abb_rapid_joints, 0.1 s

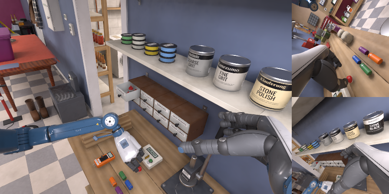R joints 48 36 -14 130 -107 82 -98, 611 -80 628, -6 87 -50, 100 5 -4, 136, tips 21 -15 175, 30 148 177, 6 149 178, -18 150 173, -40 147 146. L joints 13 44 -21 106 -101 71 98, 627 260 100, 34 -9 -94, 15 99 -4, 32, tips 22 -29 177, 21 -103 178, 9 -62 106, -14 -57 94, -30 -56 85. Torso joints 597. Camera 312 -212 903, 53 65 -54, 79 -61 4
T_ROB_R: MoveAbsJ [47.6,36.4,-13.6,130.0,-106.9,81.7,-97.9], vmax, fine, tool0;
T_ROB_R: g_MoveTo 136.3;
T_ROB_R: Set_thumb [21.2,-15.5,175.3];
T_ROB_R: Set_index [29.9,148.4,177.0];
T_ROB_R: Set_middle [5.6,149.1,178.0];
T_ROB_R: Set_ring [-17.8,149.7,172.7];
T_ROB_R: Set_little [-39.9,147.0,145.9];
T_ROB_L: MoveAbsJ [13.4,44.0,-21.0,106.0,-100.5,70.8,98.1], vmax, fine, tool0;
T_ROB_L: g_MoveTo 31.9;
T_ROB_L: Set_thumb [21.6,-29.5,176.7];
T_ROB_L: Set_index [21.5,-103.4,178.2];
T_ROB_L: Set_middle [8.8,-62.0,105.6];
T_ROB_L: Set_ring [-14.1,-57.0,93.9];
T_ROB_L: Set_little [-30.3,-55.5,84.8];
Set_torso [596.9];

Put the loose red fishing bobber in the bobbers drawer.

T_ROB_R: MoveAbsJ [47.6,36.4,-13.6,129.9,-106.9,81.7,-97.9], vmax, fine, tool0;
T_ROB_L: MoveAbsJ [14.1,43.3,-21.5,104.0,-100.6,70.7,96.8], vmax, fine, tool0;
T_ROB_L: g_MoveTo 29.8;
T_ROB_L: Set_thumb [21.6,-32.5,176.7];
T_ROB_L: Set_index [21.5,-101.4,178.2];
T_ROB_L: Set_middle [8.7,-61.6,106.2];
T_ROB_L: Set_ring [-14.2,-56.9,94.2];
T_ROB_L: Set_little [-29.9,-55.3,85.4];
